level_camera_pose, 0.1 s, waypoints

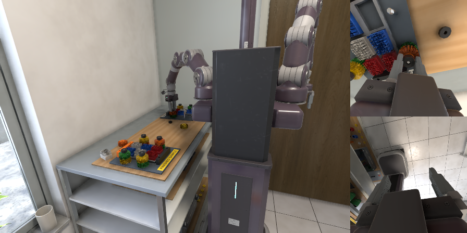R 674 303 1003, 0 100 0, 93 0 -38, 94. L -43 408 1422, 0 100 0, -76 0 -65, 28. Base. Camera 494, -2 31 95, 100 5 0
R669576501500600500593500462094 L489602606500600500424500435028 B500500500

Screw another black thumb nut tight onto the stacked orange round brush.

L489602605501600500423500437036
